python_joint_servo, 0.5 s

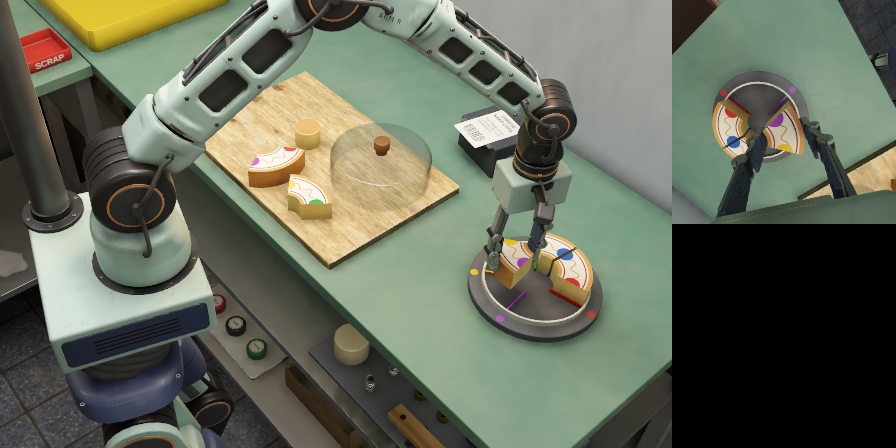R joints 2 43 -15 86 13 52 73, 580 -124 111, 1 0 -100, -100 9 -1, 57. Torso joints 427. Base. Camera -21 -823 1054, 27 65 -71, 93 -37 1
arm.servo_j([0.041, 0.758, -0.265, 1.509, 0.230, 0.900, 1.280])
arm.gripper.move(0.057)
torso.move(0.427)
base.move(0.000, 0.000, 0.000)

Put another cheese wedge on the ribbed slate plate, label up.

arm.servo_j([0.039, 0.765, -0.264, 1.513, 0.230, 0.886, 1.279])
arm.gripper.move(0.051)
